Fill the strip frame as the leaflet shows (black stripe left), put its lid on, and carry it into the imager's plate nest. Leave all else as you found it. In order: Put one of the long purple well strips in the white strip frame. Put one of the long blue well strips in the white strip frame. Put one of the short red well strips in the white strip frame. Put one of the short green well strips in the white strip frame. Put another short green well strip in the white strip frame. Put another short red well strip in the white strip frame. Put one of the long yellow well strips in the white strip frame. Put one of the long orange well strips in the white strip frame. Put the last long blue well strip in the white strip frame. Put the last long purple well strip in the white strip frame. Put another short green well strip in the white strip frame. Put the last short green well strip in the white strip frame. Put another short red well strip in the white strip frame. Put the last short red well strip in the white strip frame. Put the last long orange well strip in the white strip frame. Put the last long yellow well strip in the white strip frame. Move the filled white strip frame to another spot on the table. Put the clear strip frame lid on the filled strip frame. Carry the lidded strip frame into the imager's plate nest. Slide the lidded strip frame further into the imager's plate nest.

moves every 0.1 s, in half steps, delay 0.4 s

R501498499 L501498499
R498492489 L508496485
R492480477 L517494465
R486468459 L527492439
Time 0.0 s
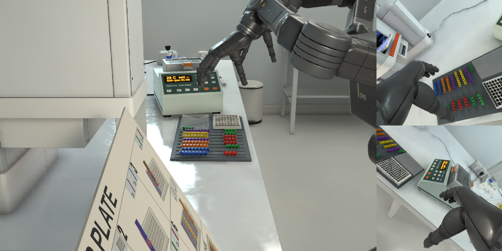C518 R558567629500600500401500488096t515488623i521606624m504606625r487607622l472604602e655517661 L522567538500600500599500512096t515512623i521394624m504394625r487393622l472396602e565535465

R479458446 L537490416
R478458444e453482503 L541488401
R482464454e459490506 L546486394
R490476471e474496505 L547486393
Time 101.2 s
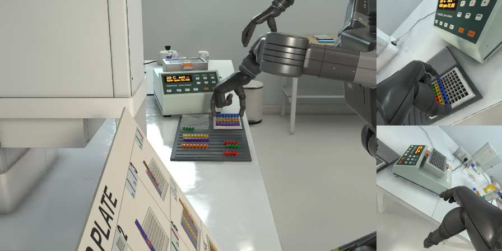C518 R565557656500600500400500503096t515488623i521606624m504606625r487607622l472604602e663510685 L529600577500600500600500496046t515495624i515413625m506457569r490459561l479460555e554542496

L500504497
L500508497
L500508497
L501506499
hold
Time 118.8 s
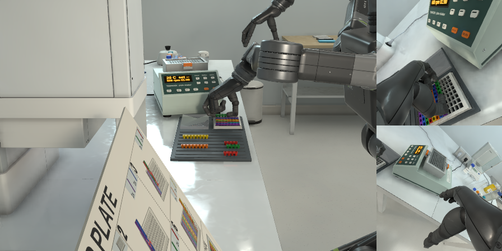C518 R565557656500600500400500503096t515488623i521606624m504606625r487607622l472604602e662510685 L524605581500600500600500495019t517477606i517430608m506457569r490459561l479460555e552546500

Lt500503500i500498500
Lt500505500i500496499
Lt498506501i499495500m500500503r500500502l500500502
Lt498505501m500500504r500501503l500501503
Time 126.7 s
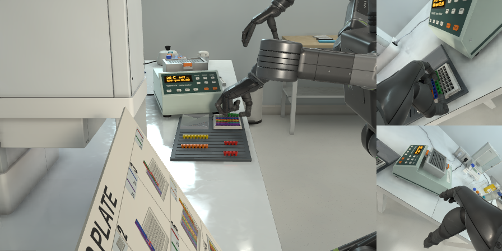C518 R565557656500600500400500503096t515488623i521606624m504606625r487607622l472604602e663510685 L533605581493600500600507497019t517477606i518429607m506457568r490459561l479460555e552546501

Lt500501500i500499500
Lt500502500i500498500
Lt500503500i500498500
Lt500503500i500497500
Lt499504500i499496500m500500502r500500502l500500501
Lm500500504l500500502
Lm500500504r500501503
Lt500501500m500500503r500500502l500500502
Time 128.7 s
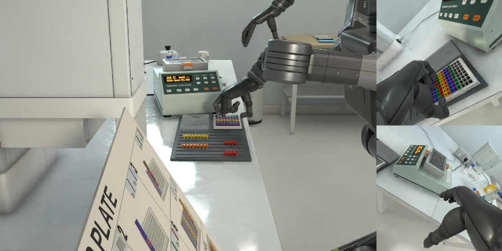C518 R565557656500600500400500503096t515488623i521606624m504606625r487607622l472604602e663510685 L532602568494600500600506497028t516483606i517424607m506457574r490460566l479461559e554545491

L488500396e565506406
L487498402500500497500
L489500412500500497500
L492506433
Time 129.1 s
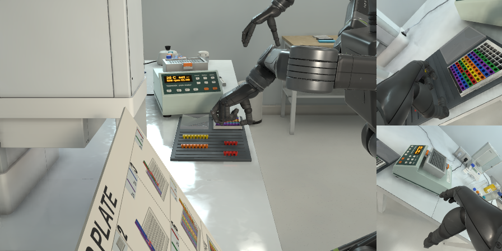C518 R565557656500600500400500503096t515488623i521606624m504606625r487607622l472604602e663510686 L529602549497600500600503496028t516483606i517424607m506457574r490460566l479461559e563545471

L496510455
L498508477
hold
hold
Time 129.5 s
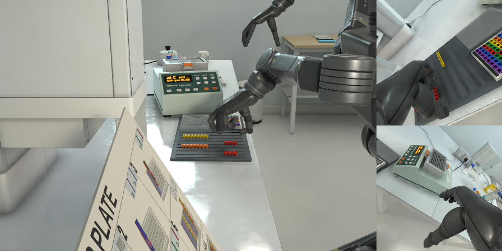C518 R565557656500600500400500503096t515488623i521606624m504606625r487607622l472604602e663510686 L527603531500600500600500496028t516483606i517424607m506457574r490460566l479461559e575547455

hold
hold
hold
L500498500
hold
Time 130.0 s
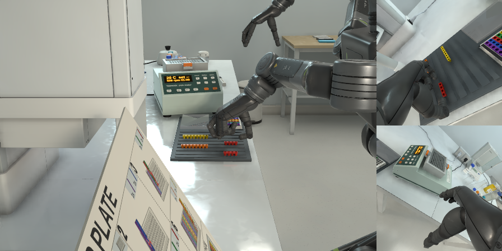C518 R565557656500600500400500503096t515488623i521606624m504606625r487607622l472604602e663510686 L527604526500600500600500496028t516483606i517424607m506457574r490460566l479461559e579549450

hold
L501514501
L501528501
L503526500
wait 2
Lt501497500i500503500
Lt501495500i501508500
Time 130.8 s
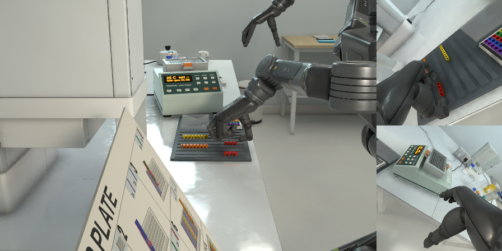C518 R565557656500600500400500503096t515488623i521606624m504606625r487607622l472604602e663510685 L527607527500600500600500496028t516483606i517424607m506457574r490460566l479461559e579550451

L500500500i500505500
Lt500497500i500505500
Lt500499500i500501500
Lt499501500i500502500m500500499r500500499l500500499
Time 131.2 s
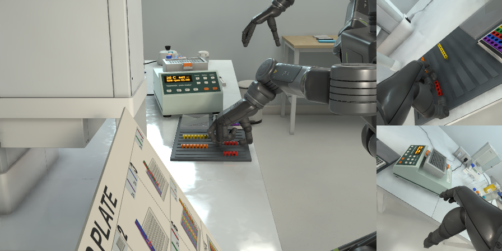C518 R565557656500600500400500503096t515488623i521606624m504606625r487607622l472604602e663510685 L527608527500600500600500496026t516481606i517425607m506457574r490460566l479461559e579551451

L501496499m500500497r500500497l500500498
L501484499t500499499i501504499l500500497
L500472503m500500497r500500497
L499464523t500498499m500500497r500499498l500499498e485472517
L499468548t500498500e463474540
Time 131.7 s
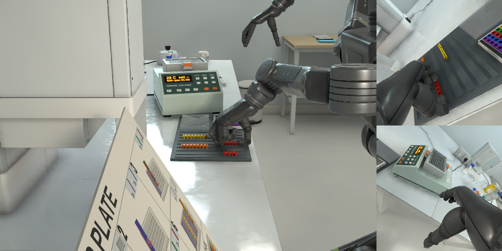C518 R565557656500600500400500503096t515488623i521606624m504606625r487607622l472604602e663510685 L527608527500600500600500496020t517478607i517430607m506457574r490460566l479461559e579551451

L496478578r499499498e443474565
L496490597l500500499
L494496610
L495500612
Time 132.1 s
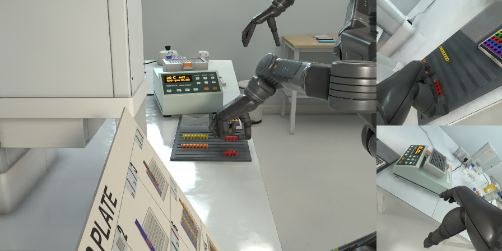C518 R565557656500600500400500503096t515488623i521606624m504606625r487607622l472604602e663510686 L527604528500600501600500496019t517478606i517431607m506457570r490460562l479461556e578549452

L497500610
L498500609e451490606
L497498610
L495498609
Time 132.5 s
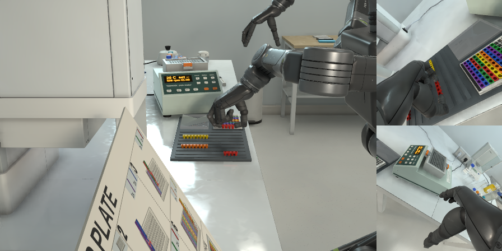C518 R565557656500600500400500503096t515488623i521606624m504606625r487607622l472604602e663510685 L526601545500600500600500496019t517478607i517431607m506457568r490459561l478460555e566545466

L497500593
L498502574
L499506545
L499512523
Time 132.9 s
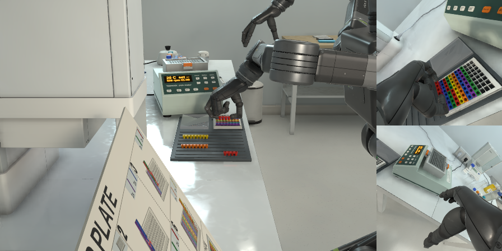C518 R565557656500600500400500503096t515488623i521606624m504606625r487607622l472604602e663510685 L525602567500600500600500496019t517478607i517431607m506457568r490459560l478460555e556544487

hold
hold
L501498499
hold
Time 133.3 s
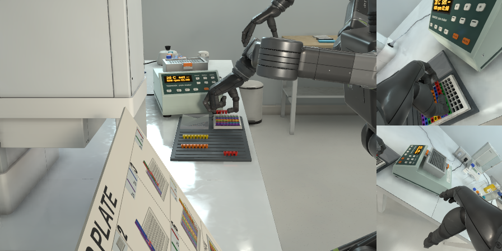C518 R565557657500600500400500503096t515488623i521606624m504606625r487607622l472604602e663510685 L524602583500600500600500496019t517478607i517431607m506457568r490459560l478460555e552545502

hold
L502500496500498500500
L500504494
L502508496
L500510497
L501506499
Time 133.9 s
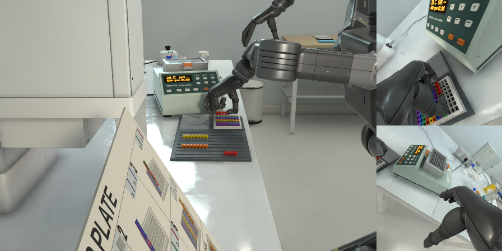C518 R565557656500600500400500503096t515488623i521606624m504606625r487607622l472604602e663510685 L524604584500600500600500496019t517478607i517431607m506457568r490459560l478460555e552546503

hold
hold
hold
hold
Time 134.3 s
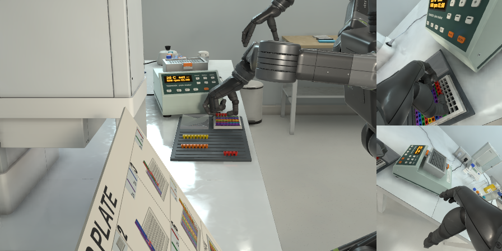C518 R565557656500600500400500503096t515488623i521606624m504606625r487607622l472604602e663510685 L524605584500600500600500497019t517478607i517431607m506457568r490459560l478460555e552547503

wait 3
Li500501500
Lt499500500i500501500
Lt500501500i500499500
Lt500502500i500498500
Lt500503500i500497500
Lt500503500i500497500
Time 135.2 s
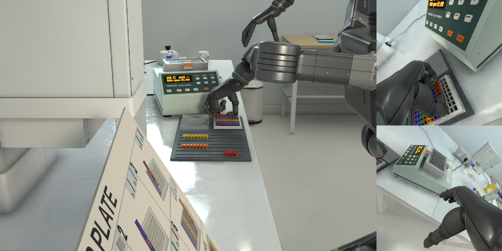C518 R565557656500600500400500503096t515488623i521606624m504606625r487607622l472604602e663510685 L524606584500600500600500497019t517478607i517431607m506457568r490459560l478460555e552547503

Lt499504500i499494500m500500502r500500502l500500502
Li498493500m500500504r500501503l501501503
Lt498502500m500500504
Lt500501500i500499500m500500503r500501503l501501503
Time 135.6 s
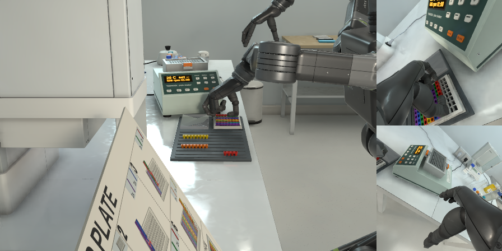C518 R565557656500600500400500503096t515488623i521606624m504606625r487607622l472604602e663510685 L524606584500600500600500497023t517480607i517429607m506457568r490459560l478460555e552547503

L503496497t500501500m500500502r500500502l500500502e501490501
L501488499i500502500r500500502
L502480490
L501478472t500499500
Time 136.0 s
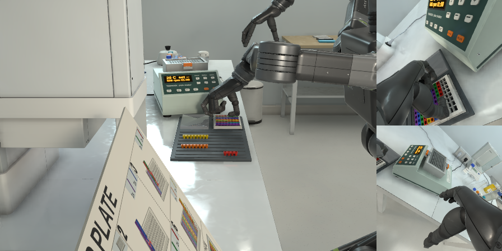C518 R565557657500600500400500503096t515488623i521606624m504606625r487607622l472604602e663510685 L524606584500600500600500497029t516483607i516422607m506457572r490460563l479461558e552547503

L502484443
L503492415
L502496394e526498402
L502498383e536500389
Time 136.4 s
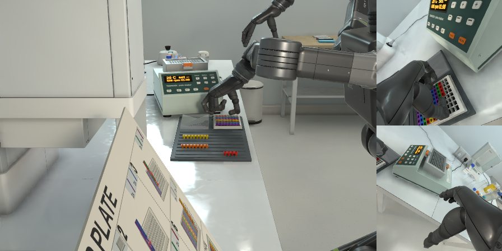C518 R565557657500600500400500503096t515488623i521606624m504606625r487607622l472604602e663510685 L524604583500600500600500497029t516484607i516424607m506457574r490460566l478461559e552546503

L502498380e546500388
L502498380500502500500e556504387
L502500380e564506393
L504500378499502499500e573510396
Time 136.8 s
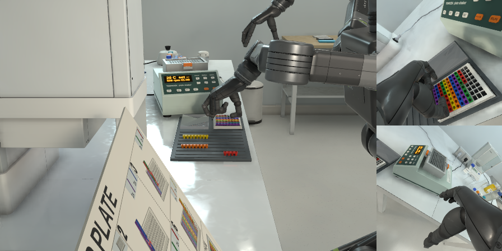C518 R565557656500600500400500503096t515488623i521606624m504606625r487607622l472604602e662510685 L524602566500600500600500497028t516483607i516424607m506457574r490460566l478461559e555545489

L502498377e582512398
L502500377e588514407
L502500383e590516415
L502500394500502500500e584514435
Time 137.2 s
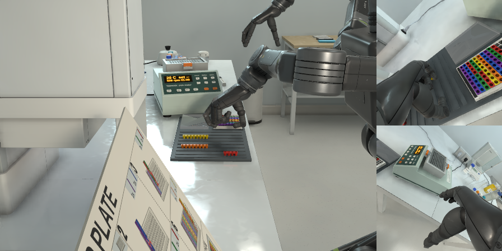C518 R565557656500600500400500503096t515488623i521606624m504606625r487607622l472604602e663510686 L525602543499600500600501496028t516483607i516424607m506457574r490460566l478461559e565546467

L501502411
L499508432
L500510459
hold
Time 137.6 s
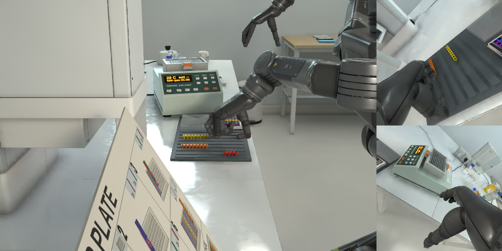C518 R565557656500600500400500503096t515488623i521606624m504606625r487607622l472604602e663511686 L525603520500600500600500495028t516483607i516424607m506457574r490460566l478461559e582548448

L499500496
hold
hold
hold
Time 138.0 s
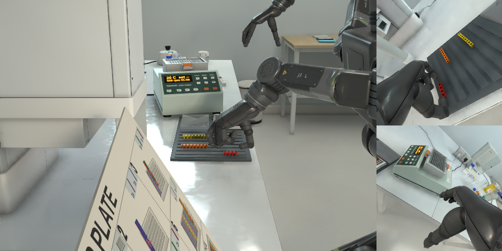C518 R565557656500600500400500503096t515488623i521606624m504606625r487607622l472604602e663510686 L525604508500600500600500495028t516483607i516424607m506457574r490460566l478461559e594551441

hold
L500500503
hold
hold
L500498500
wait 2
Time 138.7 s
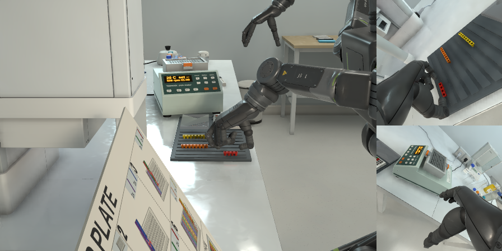C518 R565557656500600500400500503096t515488623i521606624m504606625r487607622l472604602e663510686 L525604508500600500600500495028t516483607i516424607m506457574r490460566l478461559e594551440

L500514500500498500500
L503528500
L503526500
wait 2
Lt500497500i500502501
Lt501495500i501505501
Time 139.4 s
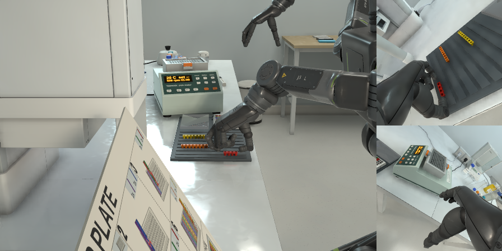C518 R565557656500600500400500503096t515488623i521606624m504606625r487607622l472604602e663510686 L525607508500600500600500496028t516483607i516424607m506457574r490460566l478461559e593552441

Li501505500
Lt501497500i501505500
Lt500498500i500505500
Li500505500
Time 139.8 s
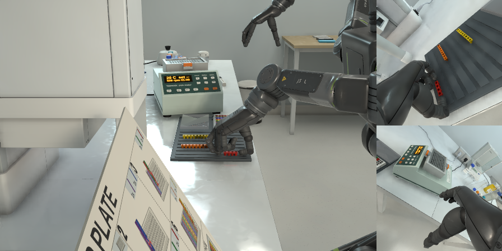C518 R565557656500600500400500503096t515488623i521606624m504606625r487607622l472604602e663510686 L525608508500600500600500495026t516481607i516424608m506457574r490460566l478461559e593553441

Lt499503500i500501500
Lt500501499i500501499m500500498r500499499l501500499
L501498499m500500497r500500497l501500497
L500486500t500497499i500503499m500500497
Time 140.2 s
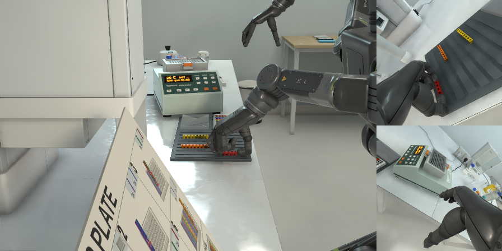C518 R565557656500600500400500503096t515488623i521606624m504606625r487607622l472604602e663510686 L525608508500600500600500496020t517478607i517429608m506457574r490460566l478461559e593553441

L501470504m500500497r500500497
L502462528r500499498l500499498
L507466557m500499498
L510480589499500501500r500499499e431474549
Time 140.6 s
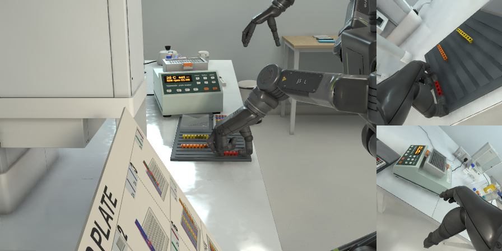C518 R565557656500600500400500503096t515488623i521606624m504606625r487607622l472604602e663510686 L525608508500600500600500496021t517479606i517430607m506457572r490460564l479461558e593553441

L512492609500500503500e416476565
L513498619500500506500e408482581
L515500621e411486586
L513498622501500504500e413486603
